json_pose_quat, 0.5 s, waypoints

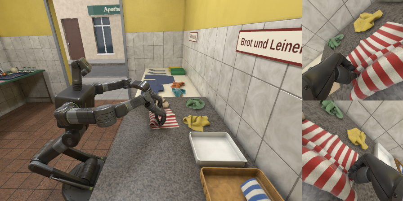R 638 -114 32, 0 0 -100, 100 1 0, 0, tips 14 40 125, 21 50 125, 3 49 125, -13 47 122, -28 49 110. L 636 108 31, 0 0 -100, -100 -1 0, 0, tips 14 -37 125, 21 -50 125, 4 -50 125, -13 -46 122, -28 -49 110. Base. Camera 564 -1005 604, 1 91 -41, 100 -3 -3
{"right": {"position": [0.638, -0.114, 0.032], "rotation": [0.001, 0.704, 0.711, -0.001], "gripper": 0.000, "thumb": [0.014, 0.040, 0.125], "index": [0.021, 0.050, 0.125], "middle": [0.003, 0.049, 0.125], "ring": [-0.013, 0.047, 0.122], "little": [-0.028, 0.049, 0.110]}, "left": {"position": [0.636, 0.108, 0.031], "rotation": [0.002, -0.709, 0.705, 0.000], "gripper": 0.000, "thumb": [0.014, -0.037, 0.125], "index": [0.021, -0.050, 0.125], "middle": [0.004, -0.050, 0.125], "ring": [-0.013, -0.046, 0.122], "little": [-0.028, -0.049, 0.110]}, "base": [0.000, 0.000, 0.000]}

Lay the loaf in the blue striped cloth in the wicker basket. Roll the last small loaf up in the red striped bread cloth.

{"right": {"position": [0.644, -0.114, 0.031], "rotation": [0.001, 0.704, 0.710, -0.001], "gripper": 0.015, "thumb": [0.015, 0.027, 0.125], "index": [0.021, 0.068, 0.125], "middle": [0.004, 0.066, 0.126], "ring": [-0.013, 0.069, 0.122], "little": [-0.028, 0.070, 0.110]}, "left": {"position": [0.643, 0.108, 0.031], "rotation": [0.003, -0.709, 0.705, 0.000], "gripper": 0.015, "thumb": [0.015, -0.026, 0.125], "index": [0.021, -0.068, 0.125], "middle": [0.004, -0.064, 0.125], "ring": [-0.014, -0.068, 0.122], "little": [-0.028, -0.072, 0.110]}}
